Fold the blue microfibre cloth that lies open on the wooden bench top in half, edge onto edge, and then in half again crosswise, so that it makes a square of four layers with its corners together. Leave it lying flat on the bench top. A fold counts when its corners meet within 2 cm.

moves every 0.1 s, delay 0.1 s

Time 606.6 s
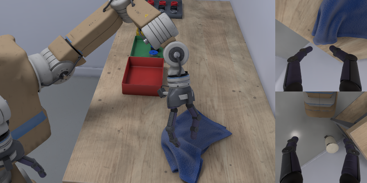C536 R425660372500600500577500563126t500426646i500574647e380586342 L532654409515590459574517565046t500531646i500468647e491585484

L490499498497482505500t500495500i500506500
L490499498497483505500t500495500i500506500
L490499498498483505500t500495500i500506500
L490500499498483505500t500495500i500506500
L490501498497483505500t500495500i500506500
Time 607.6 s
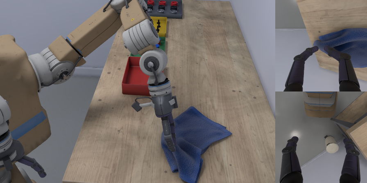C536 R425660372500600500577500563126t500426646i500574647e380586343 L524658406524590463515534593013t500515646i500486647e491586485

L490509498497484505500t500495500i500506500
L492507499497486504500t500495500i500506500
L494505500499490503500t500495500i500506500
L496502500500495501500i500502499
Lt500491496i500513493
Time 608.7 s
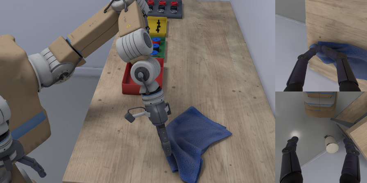C536 R425660372500600500577500563126t500426646i500574647e380586343 L521663405526590466489538592000t500508646i500495646e492585481

L502503499499500501500i500504498
L501503498
L501503498t500498498
L502503499i500504498
L502503499t500498499
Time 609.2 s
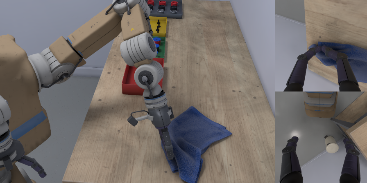C536 R425660372500600500577500563126t500426646i500574647e380586343 L522665404525590465489538592000t500508645i500495646e494587480

L501503499
L501503499
L502503500
L502503500
L502503499t500495498i500507497
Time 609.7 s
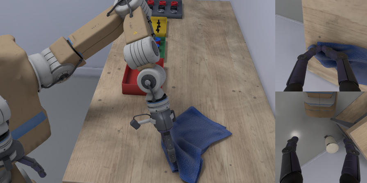C536 R425660371500600500577500563126t500426646i500574647e380586343 L524668404525590465489538592000t500508646i500495646e495588479

L501503499t500483491i500524486
L500503500t500472482i500538471
L499502500t500470480i500540467
L498502500i500540467
L498502500
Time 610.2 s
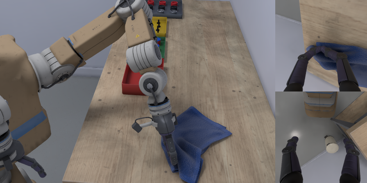C536 R425660372500600500577500563126t500426646i500574647e380586343 L525670404525590465489538592000t500506644i500496645e496589479

L499503500
L499503500t500471481i500541467
L498503500
L498502501
L499497500
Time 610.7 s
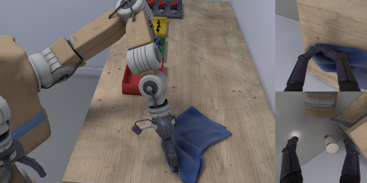C536 R425660372500600500577500563126t500426646i500574647e380586343 L525672403525590465489538592000t500505644i500496646e496590478

L499497500
hold
hold
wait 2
L495499500501501500500
L491499500501504501500
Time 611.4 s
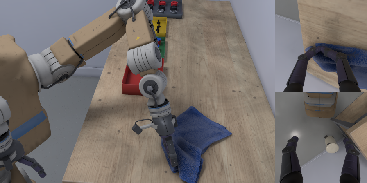C536 R425660371500600500577500563126t500426646i500574647e380586343 L525672403525590465489538592000t500505644i500496646e496590478

L486500499502508502500
L483500499503510502500
L481501500503511502500
L481501501503512503500
L481501502503513503500
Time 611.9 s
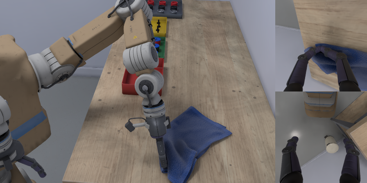C536 R425660371500600500577500563126t500426646i500574647e380586343 L517672403517592466503534594000t500505644i500495646e496589478

L481501503503513503500
L480502504503513503500
L480502505503514504500
L481502507503514504500
L482502508503514504500
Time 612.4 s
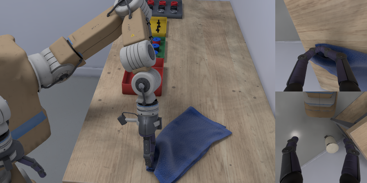C536 R425660371500600500577500563126t500426646i500574647e380586343 L508672405504595468524530592000t500504644i500495646e495588479

L481502508503514504500
L482502509502514504500
L483501510502512504500
L485501509502511503500
L489501507502508502500
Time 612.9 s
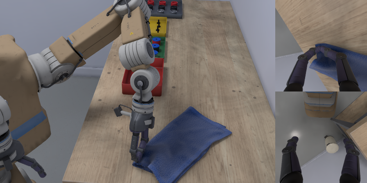C536 R425660372500600500577500563126t500426646i500574647e380586343 L499672409491596472543529585000t500504644i500495646e494588481

hold
hold
hold
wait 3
L497501502500501501500
L494501506501504502500
